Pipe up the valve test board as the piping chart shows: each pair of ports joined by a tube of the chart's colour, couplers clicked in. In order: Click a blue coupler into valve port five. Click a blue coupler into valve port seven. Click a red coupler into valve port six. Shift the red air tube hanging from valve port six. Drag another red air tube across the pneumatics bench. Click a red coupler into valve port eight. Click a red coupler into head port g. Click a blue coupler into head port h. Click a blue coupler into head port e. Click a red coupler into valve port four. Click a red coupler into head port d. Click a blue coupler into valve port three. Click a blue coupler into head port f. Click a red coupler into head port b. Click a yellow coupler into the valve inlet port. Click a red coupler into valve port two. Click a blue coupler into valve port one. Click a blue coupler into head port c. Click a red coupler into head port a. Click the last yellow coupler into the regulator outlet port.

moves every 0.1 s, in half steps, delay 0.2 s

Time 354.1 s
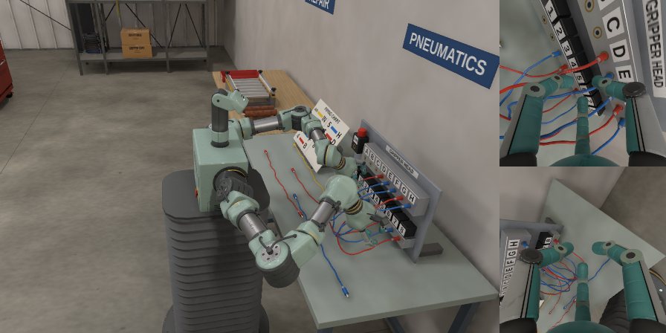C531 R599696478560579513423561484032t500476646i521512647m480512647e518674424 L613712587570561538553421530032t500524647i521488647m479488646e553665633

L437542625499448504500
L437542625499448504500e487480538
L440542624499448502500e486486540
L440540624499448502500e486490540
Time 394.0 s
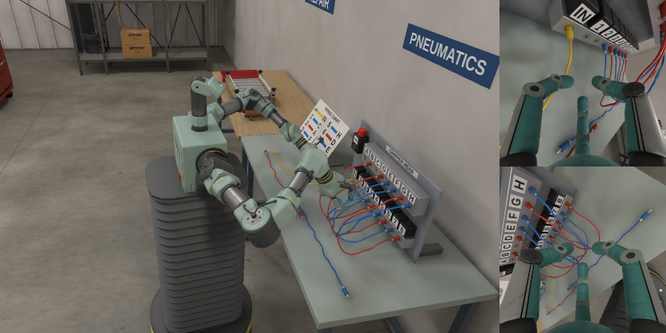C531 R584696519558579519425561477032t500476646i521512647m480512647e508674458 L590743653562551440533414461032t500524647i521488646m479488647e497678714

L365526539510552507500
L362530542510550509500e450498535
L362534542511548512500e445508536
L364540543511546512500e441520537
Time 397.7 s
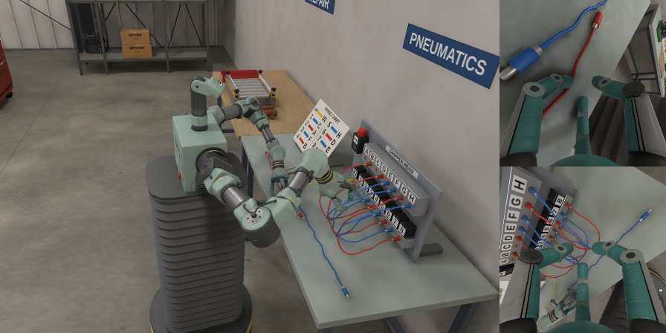C531 R584696519558579518424561477032t500476646i521512647m480512647e508674458 L544772623512564424510423437031t500524647i521488646m479488647e500691711

L507488442500496500500
L510476447498496499500
L512464453498496499500
L515458457500494500500
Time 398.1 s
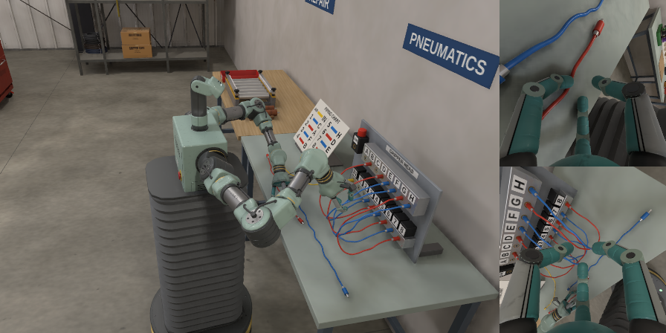C531 R584696519558579518424561477032t500476646i521512647m480512647e508674458 L545771614513564424511423437031t500524647i521488646m479488647e506689705

L519458458500492500500
L519464458500490500500
L518472462500490500500
L514478469
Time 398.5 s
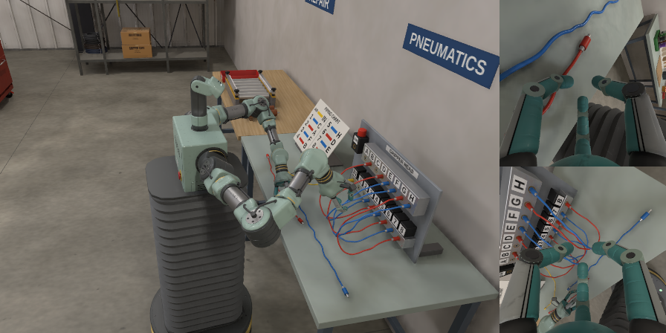C531 R584696519558579518425561477032t500476646i521512647m480512647e508674458 L549765607517564425514423438031t500524647i521488646m479488647e511684700

L508486481500494500500
hold
hold
hold
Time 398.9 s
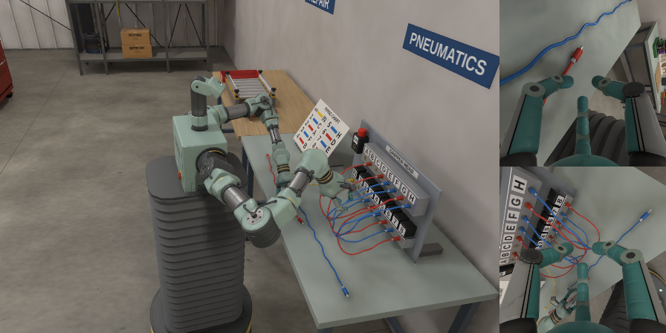C531 R584696519558579518424561477032t500476646i521512647m480512647e508674458 L550763603519564425516423438031t500524647i521488646m479488647e514681696

hold
hold
L504498493501496498500
L510498486501490498500
L518500480501482498500
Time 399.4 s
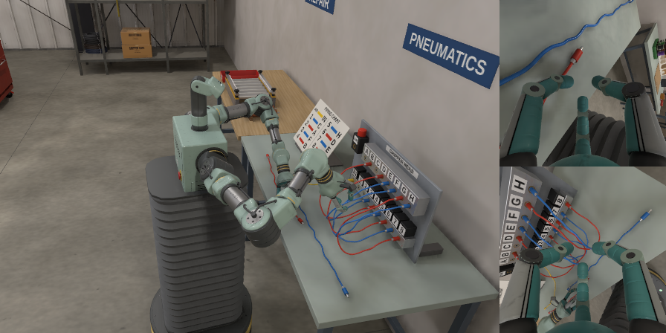C531 R584696519558579518425561477032t500476646i521512647m480512647e508674458 L551763603519564425516423438031t500524647i521488646m479488647e514680696

L521500477500478500500
L525500474498476499500
L525500474498476499500
L521500479500478500500
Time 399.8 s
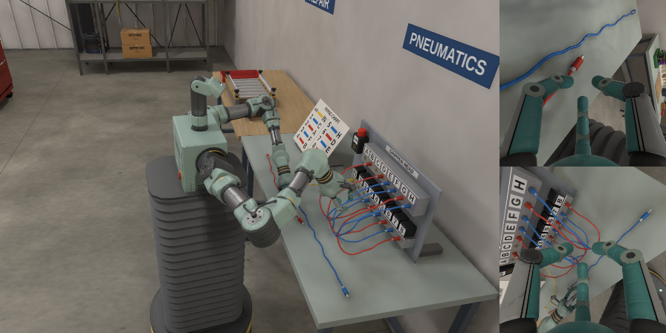C531 R584696519558579518424561477032t500476646i521512647m480512647e508674458 L554763600527564428522423440031t500524647i521488646m479488647e517679691

L515500484500482500500
L509498490
L504498495
hold
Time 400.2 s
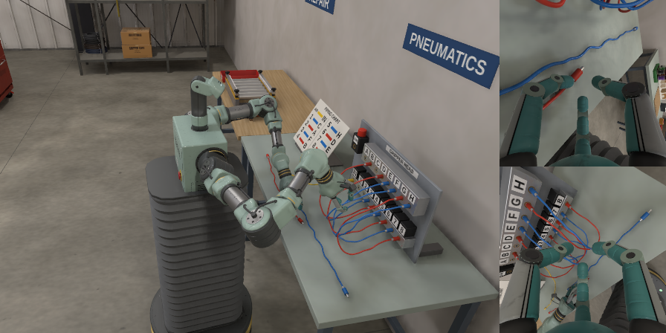C531 R584696519558579518424561477032t500476646i521512647m480512647e508674458 L558764596535563431528423443031t500524647i521488646m479488647e519678686

hold
hold
L503504490
L509512478
L514518469
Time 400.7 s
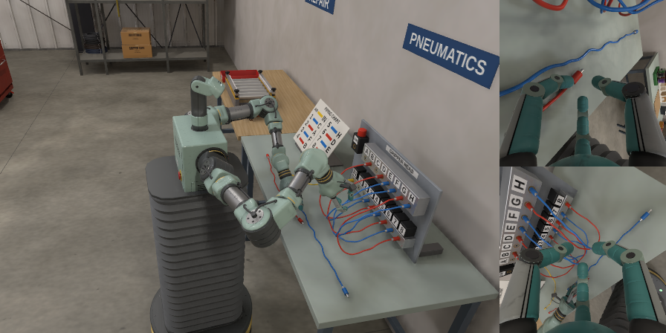C531 R584696520558579518425561477032t500476646i521512647m480512647e508674458 L559764596535563431528423443031t500524647i521488646m479488647e520678686

L515522465500502500500
L512524472
L508524480
L503518490
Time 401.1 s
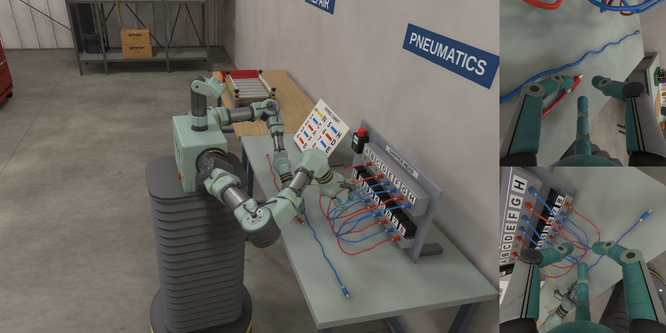C531 R584696519558579518424561477032t500476646i521512647m480512647e508674458 L561767591534563431528423443031t500524647i521488646m479488647e522682681

L499514496
L498508499
L498506501
L498504501
